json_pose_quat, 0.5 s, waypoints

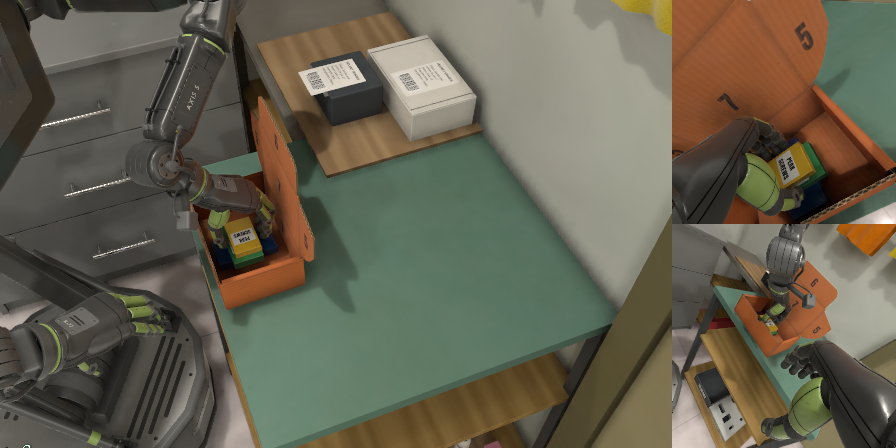R 324 -247 900, 10 19 -98, 48 85 21, 70, tips 15 4 125, 21 89 126, 4 89 125, -13 90 122, -27 91 109. L 418 28 807, 0 0 -100, -87 -50 0, 53, tips 15 -13 124, 20 -81 126, 4 -81 125, -12 -81 122, -27 -83 110. Base. Camera 699 -680 1728, -11 63 -77, 99 16 -1
{"right": {"position": [0.324, -0.247, 0.900], "rotation": [0.024, 0.250, 0.962, 0.103], "gripper": 0.070, "thumb": [0.015, 0.004, 0.125], "index": [0.021, 0.089, 0.126], "middle": [0.004, 0.089, 0.125], "ring": [-0.013, 0.090, 0.122], "little": [-0.027, 0.091, 0.109]}, "left": {"position": [0.418, 0.028, 0.807], "rotation": [0.001, 0.866, -0.500, 0.002], "gripper": 0.053, "thumb": [0.015, -0.013, 0.124], "index": [0.020, -0.081, 0.126], "middle": [0.004, -0.081, 0.125], "ring": [-0.012, -0.081, 0.122], "little": [-0.027, -0.083, 0.110]}, "base": [0.000, 0.000, 0.000]}

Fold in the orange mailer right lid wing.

{"right": {"gripper": 0.096, "thumb": [0.015, -0.012, 0.123], "index": [0.021, 0.106, 0.123], "middle": [0.004, 0.107, 0.123], "ring": [-0.013, 0.107, 0.120], "little": [-0.028, 0.105, 0.102]}, "left": {"position": [0.411, 0.027, 0.841], "gripper": 0.077, "thumb": [0.015, 0.001, 0.124], "index": [0.021, -0.097, 0.126], "middle": [0.004, -0.097, 0.125], "ring": [-0.012, -0.096, 0.122], "little": [-0.027, -0.097, 0.106]}}
